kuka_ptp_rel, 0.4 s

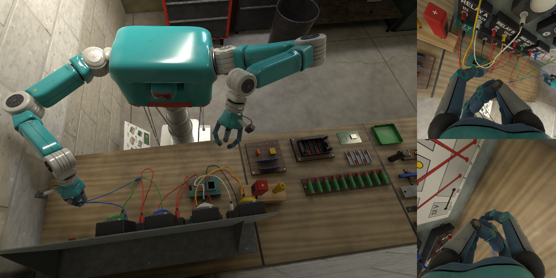R joints 76 62 -64 96 -115 77 60, 598 -300 1013, 51 -7 -86, -85 11 -51, 0, tips 0 22 80, 5 0 121, 0 -8 98, -6 0 122. L joints 125 90 -92 129 -81 67 50, 424 249 1194, 58 -17 -80, 76 -24 60, 0, tips 0 -22 80, 15 0 123, 0 8 98, -15 0 123. Torso joints 441. Base. Camera 712 187 1860, -42 1 -91, 0 100 1

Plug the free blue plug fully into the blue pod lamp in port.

R: PTP_REL {A1 1.27, A2 -1.31, A3 0.13, A4 -3.52, A5 0.41, A6 1.10, A7 -0.27}
